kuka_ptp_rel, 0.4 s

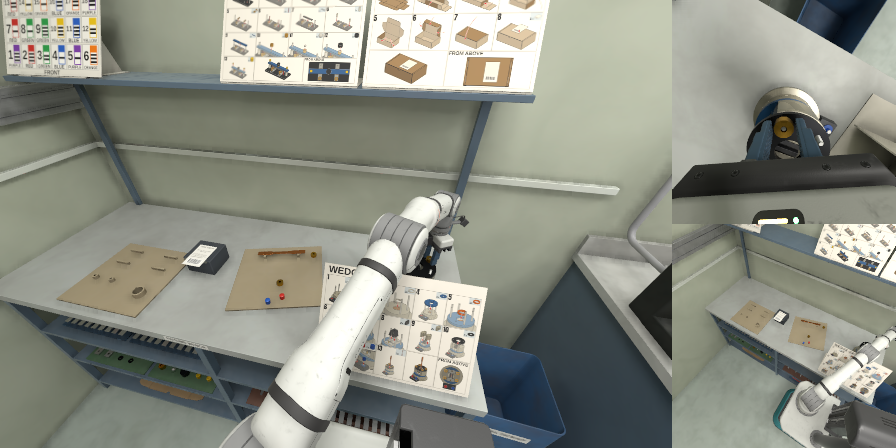R joints 113 62 48 0 71 -143, -232 -670 143, 0 1 -100, -50 86 1, 31. Torso joints 592. Base. Head -77 36. Camera -58 64 780, 18 -79 -59, -98 -22 0

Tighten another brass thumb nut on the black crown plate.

PTP_REL {A1 -0.06, A2 -0.01, A3 0.01, A4 -0.06, A5 0.04, A6 -8.78}
GRIP(15.8)
